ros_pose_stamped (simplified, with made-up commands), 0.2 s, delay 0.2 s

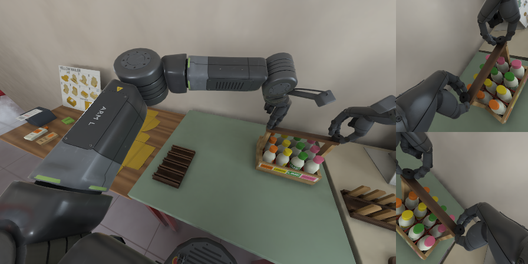R 543 -289 197, 0 0 -100, 96 28 0, 21, tips 13 29 124, 24 64 126, 6 66 125, -10 41 60, -21 41 54. L 539 -89 198, 0 0 -100, -90 44 0, 22, tips 15 -29 125, 24 -65 125, 6 -66 125, -10 -41 60, -21 -41 54. Base. Camera 102 28 513, 67 27 -69, 35 -94 -2
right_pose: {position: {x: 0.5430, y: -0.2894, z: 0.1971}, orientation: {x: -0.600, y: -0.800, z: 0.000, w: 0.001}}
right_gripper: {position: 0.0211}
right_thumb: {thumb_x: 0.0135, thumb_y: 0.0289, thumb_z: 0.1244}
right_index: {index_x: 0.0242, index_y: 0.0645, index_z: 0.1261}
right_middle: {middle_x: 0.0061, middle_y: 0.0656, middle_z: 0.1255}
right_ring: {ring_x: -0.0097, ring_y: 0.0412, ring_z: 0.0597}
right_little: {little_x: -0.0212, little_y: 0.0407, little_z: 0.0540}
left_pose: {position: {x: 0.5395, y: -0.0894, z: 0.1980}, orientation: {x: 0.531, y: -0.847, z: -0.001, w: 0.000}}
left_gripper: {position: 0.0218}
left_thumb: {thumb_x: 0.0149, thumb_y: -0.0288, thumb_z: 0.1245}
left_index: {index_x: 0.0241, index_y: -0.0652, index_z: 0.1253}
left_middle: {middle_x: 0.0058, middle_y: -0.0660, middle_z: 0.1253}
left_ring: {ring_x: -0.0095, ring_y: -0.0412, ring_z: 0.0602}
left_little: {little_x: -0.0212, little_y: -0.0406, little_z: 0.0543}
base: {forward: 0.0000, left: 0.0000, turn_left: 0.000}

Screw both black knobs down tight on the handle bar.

right_pose: {position: {x: 0.5435, y: -0.2896, z: 0.1972}, orientation: {x: -0.850, y: -0.527, z: 0.001, w: 0.000}}
right_gripper: {position: 0.0066}
right_thumb: {thumb_x: 0.0164, thumb_y: 0.0350, thumb_z: 0.1234}
right_index: {index_x: 0.0240, index_y: 0.0613, index_z: 0.1255}
right_middle: {middle_x: 0.0061, middle_y: 0.0629, middle_z: 0.1251}
right_ring: {ring_x: -0.0098, ring_y: 0.0413, ring_z: 0.0593}
right_little: {little_x: -0.0204, little_y: 0.0399, little_z: 0.0545}
left_pose: {position: {x: 0.5397, y: -0.0901, z: 0.1978}, orientation: {x: 0.187, y: -0.982, z: -0.001, w: 0.002}}
left_gripper: {position: 0.0072}
left_thumb: {thumb_x: 0.0153, thumb_y: -0.0345, thumb_z: 0.1227}
left_index: {index_x: 0.0235, index_y: -0.0614, index_z: 0.1244}
left_middle: {middle_x: 0.0058, middle_y: -0.0639, middle_z: 0.1244}
left_ring: {ring_x: -0.0105, ring_y: -0.0420, ring_z: 0.0594}
left_little: {little_x: -0.0212, little_y: -0.0406, little_z: 0.0534}
base: {forward: -0.0001, left: -0.0001, turn_left: 0.000}
